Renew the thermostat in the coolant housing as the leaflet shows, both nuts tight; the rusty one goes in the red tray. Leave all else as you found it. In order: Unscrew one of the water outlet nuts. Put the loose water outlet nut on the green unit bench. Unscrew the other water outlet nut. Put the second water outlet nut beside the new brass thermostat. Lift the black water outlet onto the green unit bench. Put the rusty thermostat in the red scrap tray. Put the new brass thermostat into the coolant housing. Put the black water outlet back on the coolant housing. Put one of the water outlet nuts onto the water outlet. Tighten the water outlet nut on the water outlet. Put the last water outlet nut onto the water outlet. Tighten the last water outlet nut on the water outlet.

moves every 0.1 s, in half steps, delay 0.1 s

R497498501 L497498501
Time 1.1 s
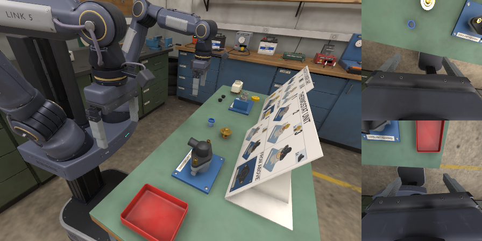C533 R467564336500600500464500407110e389501338 L525571428500600500464500407110e461503472

R497494501 L497494501
R497480501e502482501 L497480501e501482498
R497462501e502464501 L498462499e501464498
R499448502e501454498 L500448500e500454500
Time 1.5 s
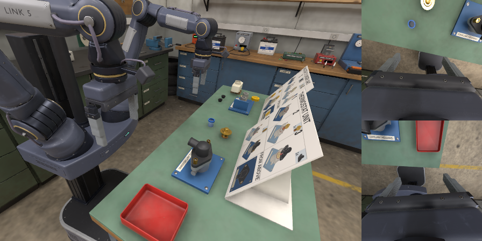C533 R467562335500600500464500407110e389500338 L525569428500600500464500407110e461502472

R498448499e503456499 L499446502e502456501
R498452499e503456499 L499450502e500456500
R497458501e502456501 L497458501e500456500
R497474501e503462499 L496476500e503464499
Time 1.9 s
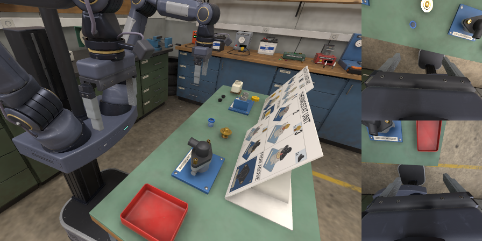C533 R467551335500600500464500407110e389490338 L525558428500600500464500407110e461493472

hold
hold
hold
hold
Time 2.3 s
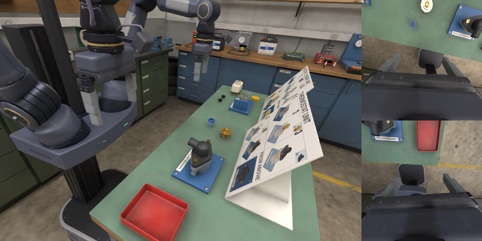C533 R467549335500600500464500407110e389485338 L525556428500600500464500407110e461488472

hold
R486516486500500500460 L497506480500526500460
R473538470500500500460 L494516455500554500460
R462556455500500500460 L492526432500580500460
R459560452 L492530422500594500460
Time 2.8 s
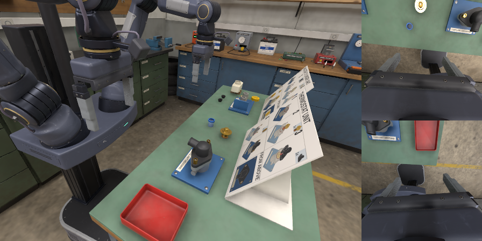C533 R466551334500600500464500407110e387485338 L525557425500600500453500412110e463489471

R464550460 L492532417500600500460
R472534472500500500460 L492532417498600499460
R484516485500500500460 L490532421498598499460
R493504495498500499470 L491532419498600499460
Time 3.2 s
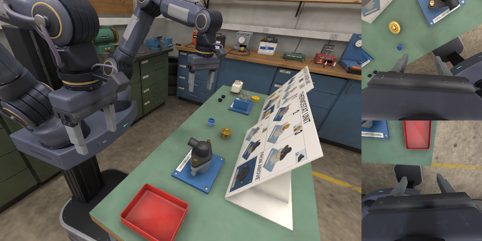C533 R458563324500600500464500407070e384485339 L523565406499600500405500468069e471493463

L492532417498600499468
L492532417498600499500
L491532419500600500500
L490532416500602500500
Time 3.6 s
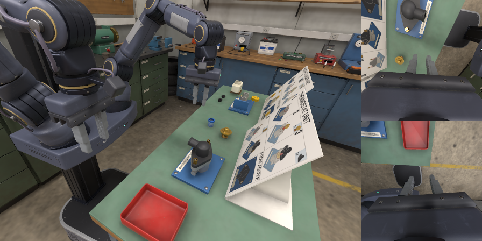C533 R457564323500600500464500407040e383485339 L522571391499600500405499530022e480499454

L492532417498600499500
L492532417498600499500
L491532419498600499500
L491532419498600499500
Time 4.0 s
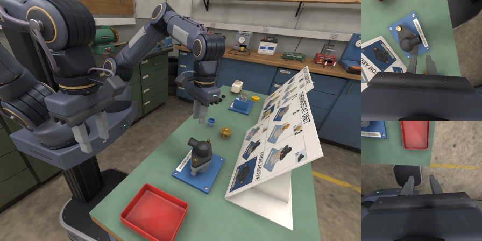C533 R457564323500600500464500407040e383485340 L520578372499600500457499590022e487509441

L491532419498600499500
L491530424498596499500
L493524441499574497500
L495516457499554497500
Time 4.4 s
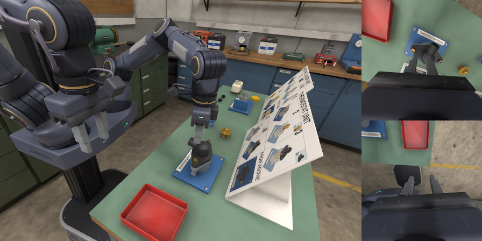C533 R457564323500600500464500407040e383485340 L519585355499600500526500597022e490520427

L496508477498530499500
hold
hold
hold
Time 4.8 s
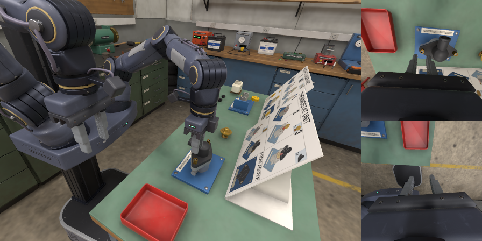C533 R457564323500600500464500407040e383485340 L518588348500600500549500587022e489524421

L499498504500500500500
hold
R499498504
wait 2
R499498504 L499518502
L499540502
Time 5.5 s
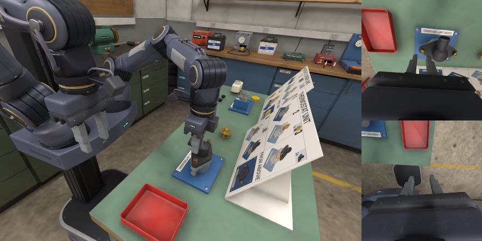C533 R457564323500600500464500407040e383485340 L518588349500600500549500587022e489524422

L499552504
L499548504
L501540503
L499534502500500500478
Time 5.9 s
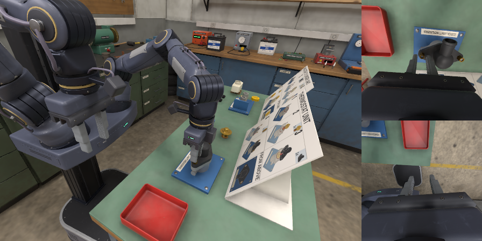C533 R457564323500600500464500407040e383485340 L518598349500600500549500587022e491527422

L499520504
hold
L499498502
hold
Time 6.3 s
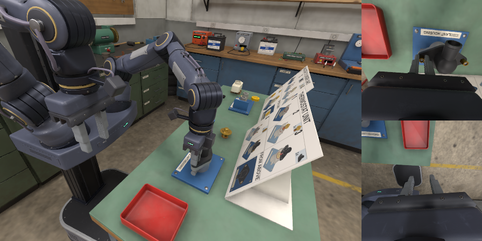C533 R457564323500600500464500407040e383485340 L518602349500600500549500587012e492529421

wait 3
L499498502498456499500
L499498502498414499500e497496497
L499498502500394500500
L499498502500390500500
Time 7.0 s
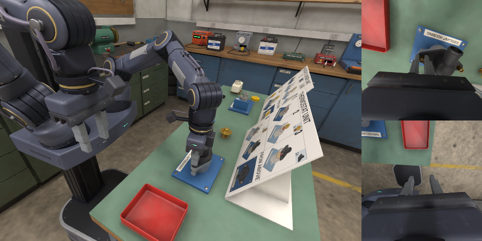C533 R457564323500600500464500407040e383485340 L518602349500600500522500598012e491528421

L497498501500390500500
L499498502500390500500
L497498501500390500500
L499498502500392500500
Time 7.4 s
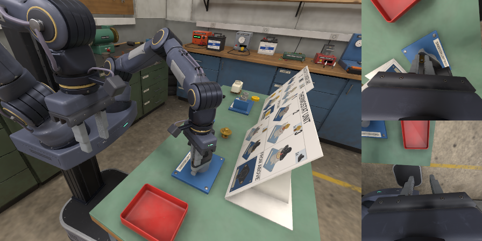C533 R457564323500600500464500407040e383485340 L518602349500600500446500584012e489526420

L497498501500394500500
L497498501500392500500
L497498501500390500500
L497498501500390500500
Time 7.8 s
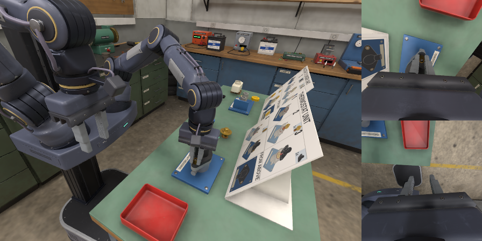C533 R457564323500600500464500407040e383485340 L518602349500600500403500523012e486523418

L497498501500390500500
L497498501500392500500e491496490
L497498501500392500500
L497498501500392500500
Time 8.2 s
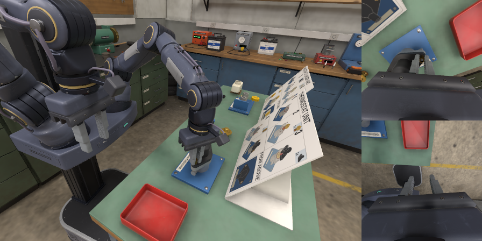C533 R457564323500600500464500407040e383485340 L518602349500600500415500447012e483521415

L497498501500392500500
L497498501500392500500
L497498501500394500500
L497498501500392500500
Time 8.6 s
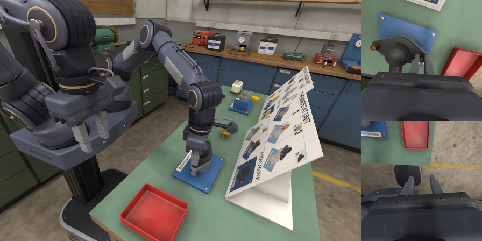C533 R457564323500600500464500407040e383485340 L518602349500600500468500405012e479520413

L497498501500390500500
L497498501500390500500
L497498501500392500500
L497498501500392500500
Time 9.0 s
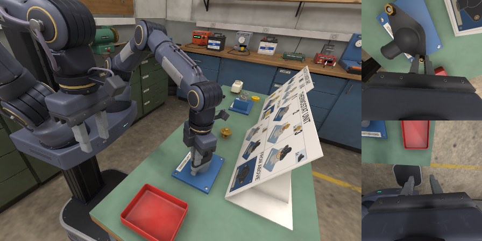C533 R457564323500600500464500407040e383485340 L518602349500600500553500415012e476519410

L497498501500392500500
L497498501500392500500
L497498501500394500500
L497498501500398500510
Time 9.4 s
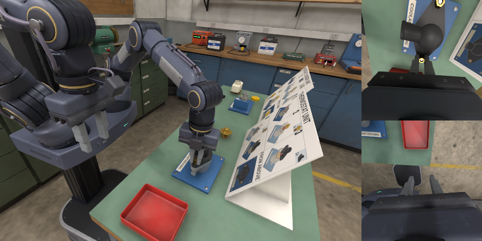C533 R457564323500600500464500407040e383485340 L518602349500600500597500476012e472519407

L497498501500436500509
L497498501500474500500
hold
L500498504500508500500
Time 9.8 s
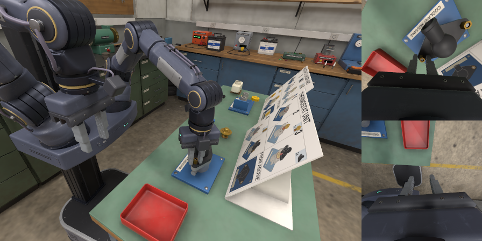C533 R457564323500600500464500407040e383485340 L518602348499600500597501525021e469519405

L500498504500548500500
L499498504498590499500
L499498502498612499500
L499498502500614500500
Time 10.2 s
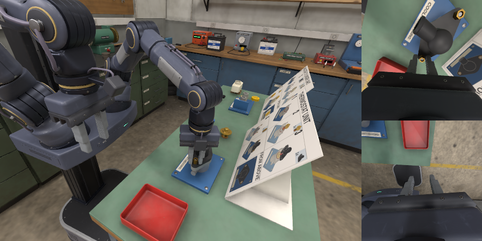C533 R457564323500600500464500407040e383485340 L518602349500600500600500493021e471518406

L499498502500618500500
L499498504500616500500
L499498504500614500500
L499500504500616500500
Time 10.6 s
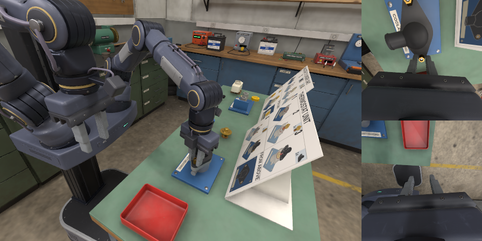C533 R457564323500600500464500407040e383485340 L518602349500600500562500422021e475519409

L499500502500616500500e525510518
L499498502500616500500
L499498502500616500500
L499498502500618500500
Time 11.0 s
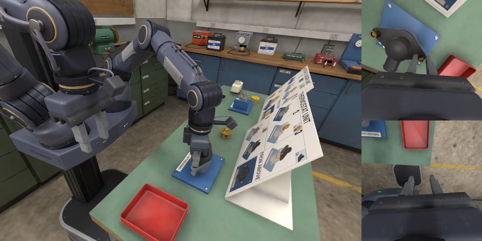C533 R457564323500600500464500407040e383485340 L518602349500600500494500400021e479520413

L499498504500616500500
L499498504500614500500
L499498504500616500500
L497500501500618500500
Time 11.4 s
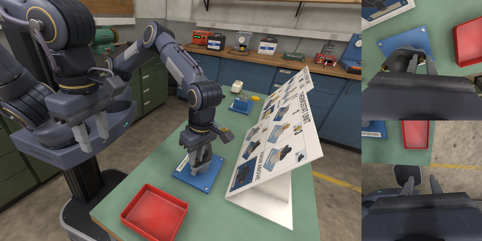C533 R457564323500600500464500407040e383485340 L518602349500600500422500437021e483521415

L499500502500616500500
L499498502500616500500
L499498504500616500500
L497498503500610500500
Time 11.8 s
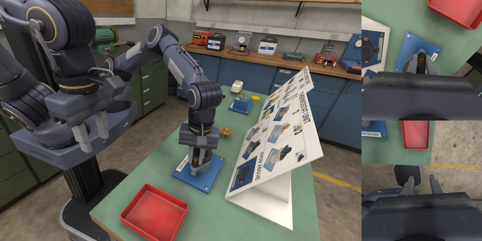C533 R457564323500600500464500407040e383485340 L518602349500600500403500526021e486523418

L499498502500568500500
L499498502500526500500
hold
L499498504500500500479
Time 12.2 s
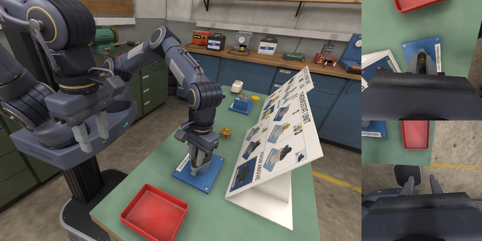C533 R457564323500600500464500407040e383485340 L518602349500600500430500571021e488525419

L499498502
hold
hold
hold
hold
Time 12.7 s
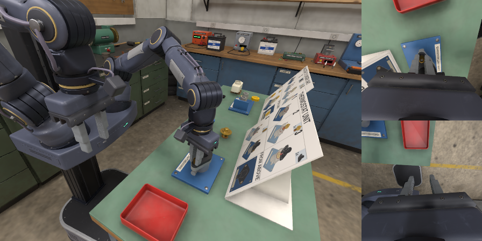C533 R457564323500600500464500407040e383485340 L518602349500600501430500571013e488525419

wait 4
L499496504
hold
hold
hold
L499496504500454500500
L499496504500406500500
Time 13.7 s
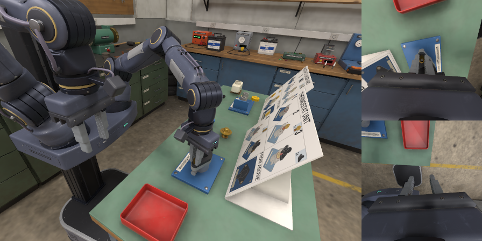C533 R457564323500600500464500407040e383485340 L518602349500600500430500571012e488525419

L498496506500384500500
L498496506500384500500
L498496506500382500500e490492494
L498496506500382500500
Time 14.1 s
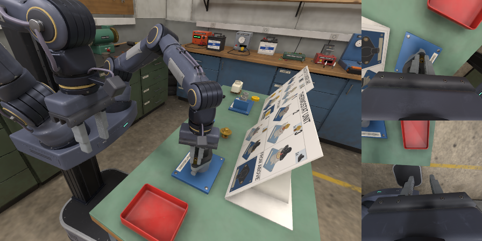C533 R457564323500600500464500407040e383485340 L518602349500600500400500506012e485522417

L496496505500382500500
L496496505500382500500
L496496505500382500500
L496496505502382501500
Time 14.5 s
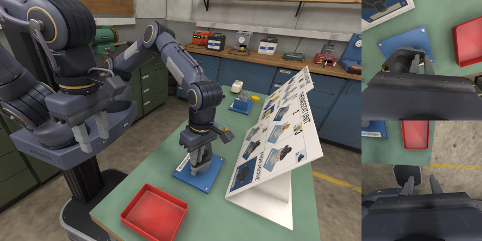C533 R457564323500600500464500407040e383485340 L519602349500600500421500438012e482521415

L496496505500380500500
L496496505500384500500
L494496504499382502500
L494496504499382502500
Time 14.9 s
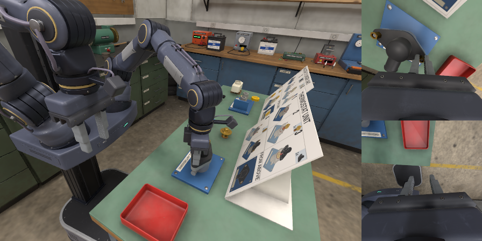C533 R457564323500600500464500407040e383485340 L519601349500600500493500400012e478519412

L495496502499384502500
L495496502499382502500
L495496502500384500500
L495496502500384500500
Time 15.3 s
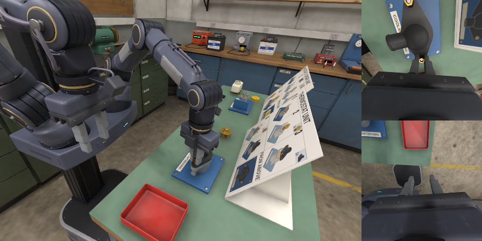C533 R457564323500600500464500407040e383485340 L519601349500600500578500437012e474518409

L495496502500384500500
L497496501499390502510
L497496501499428502509
L497496501500474500500
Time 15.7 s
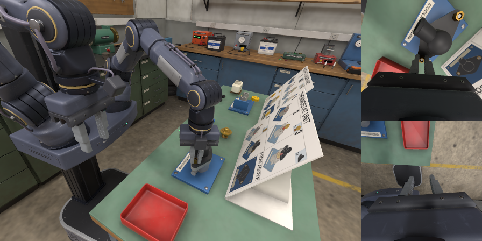C533 R457564323500600500464500407040e383485340 L518601349500600500599500513012e470518406

L497496501500496500500
hold
hold
L499500504500508500500
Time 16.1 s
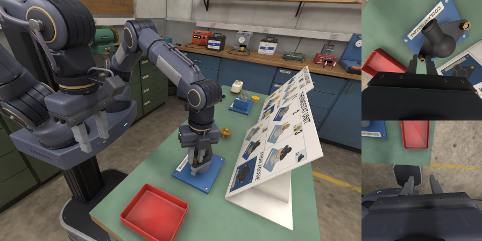C533 R457564323500600500464500407040e383485340 L518601349500600500597500525021e469518405

L499500504500546500500
L499498504500588500500
L499498502500610500500
L499498502500618500500e527504519
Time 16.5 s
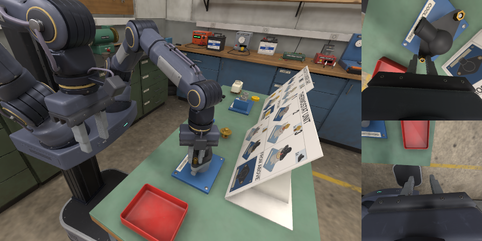C533 R457564323500600500464500407040e383485340 L518601349500600500600500494021e471518406

L499498502500616500500
L499498504500618500500
L499500504500616500500
L499498502500616500500
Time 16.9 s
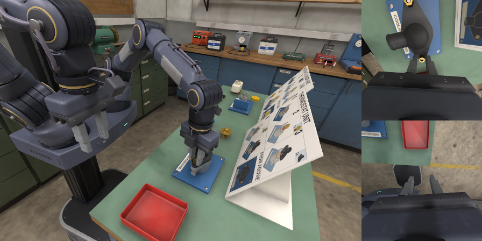C533 R457564323500600500464500407040e383485340 L518601349500600500562500421021e475518410

L499498502499616502500
L499498502499616502500
L499500504500616500500
L497498503498616499500
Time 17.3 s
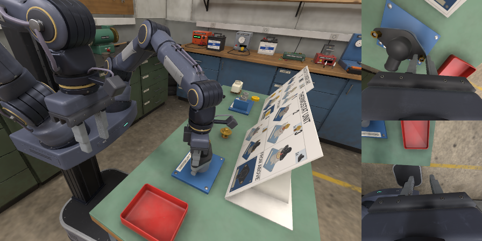C533 R457564323500600500464500407040e383485340 L518601349499600500483500401021e479520413

L499498504500616500500
L499498502500614500500
L499498502500614500500
L499498502500618500500
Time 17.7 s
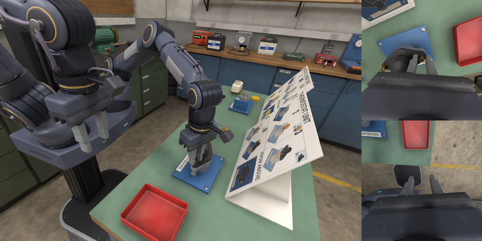C533 R457564323500600500464500407040e383485340 L518601349500600500416500446021e483521416

L499500504500616500500
L499500502500616500500
L499498504500618500500
L499498502498608499500
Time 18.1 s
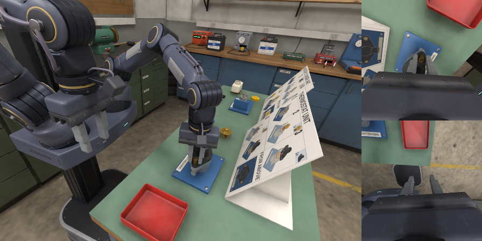C533 R457564323500600500464500407040e383485340 L518601349500600500404500527021e486523418

L499498502498568499500
L499498502500526500500
hold
L497498503500500500479
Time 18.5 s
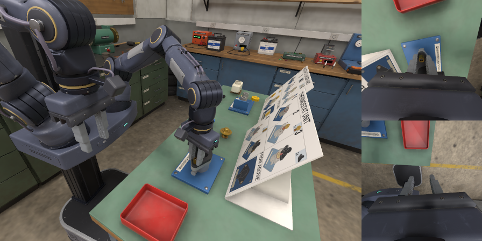C533 R457564323500600500464500407040e383485340 L518601349500600500430500571021e488524419

hold
hold
hold
hold
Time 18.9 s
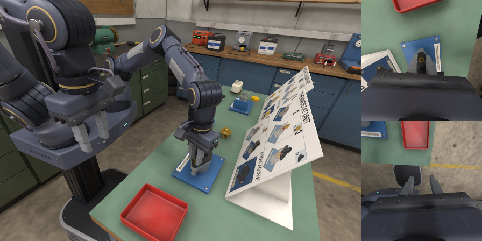C533 R457564323500600500464500407040e383485340 L518601349500600500430500572014e488524419

hold
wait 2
L499498504500452500500e499502497
L499498504500406500500
L499498504500386500500
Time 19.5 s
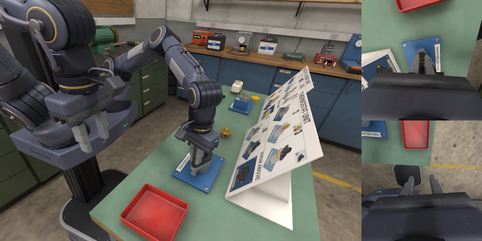C533 R457564323500600500464500407040e383485340 L518601349500600500422500563012e488524419

L499498504500382500500
L499498504500382500500
L497498503500384500500
L497498503500382500500
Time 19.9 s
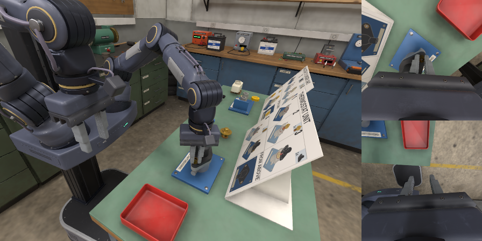C533 R457564323500600500464500407040e383485340 L518601349500600500401500486012e484522417

L497498503500382500500
L496498505500384500500
L496498505499382502500
L497498503499382502500
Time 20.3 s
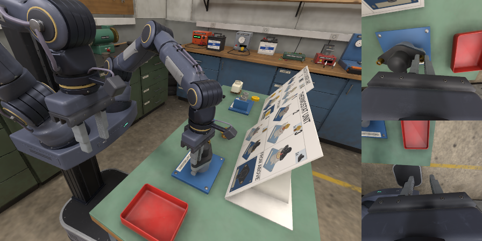C533 R457564323500600500464500407040e383485340 L518601349500600500444500417012e481520414

L497498503500384500500
L497498503500384500500
L497498503499384502500
L497498503499384502500e489500489
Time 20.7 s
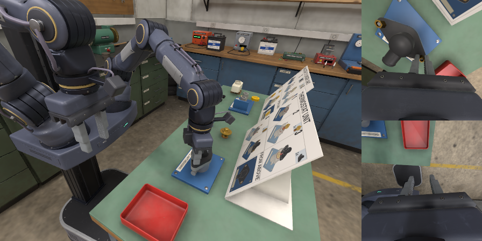C533 R457564323500600500464500407040e383485340 L518601349500600500526500403012e477518411

L497498503500382500500
L497498503500386500500
L497498503500382500500
L497498503500384500500
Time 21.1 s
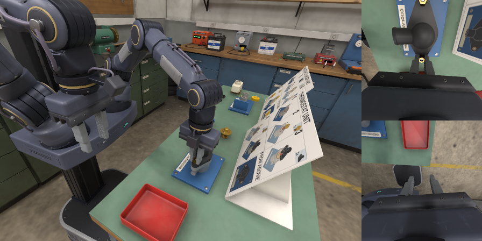C533 R457564323500600500464500407040e383485340 L518601349500600500589500454012e473518409

L497498503500392500510
L497498503500428500509
hold
hold
